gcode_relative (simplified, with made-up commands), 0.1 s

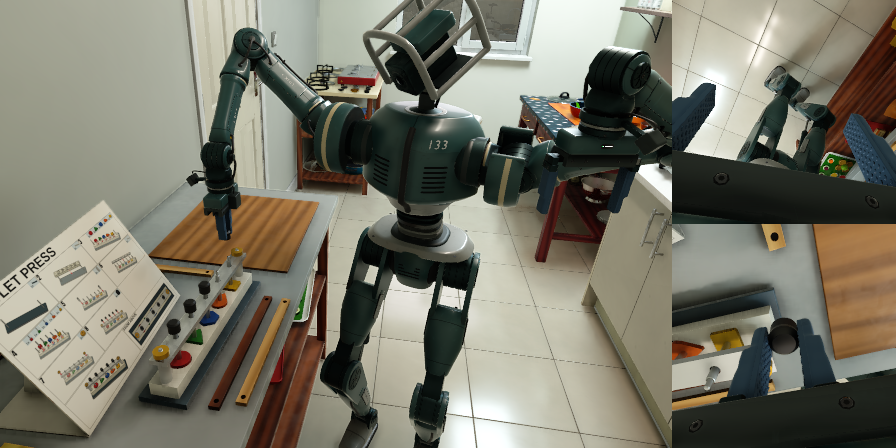R 288 -423 147, -1 1 -100, -97 -25 0, 23. L 336 351 424, 0 0 -100, 50 -86 0, 110. Base. Camera 1129 290 740, -80 -38 -47, -44 90 3

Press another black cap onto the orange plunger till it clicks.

T1 G91 G1 X20.2 Y11.6 Z4.1 A0.0 B0.0 C0.0 S0.4
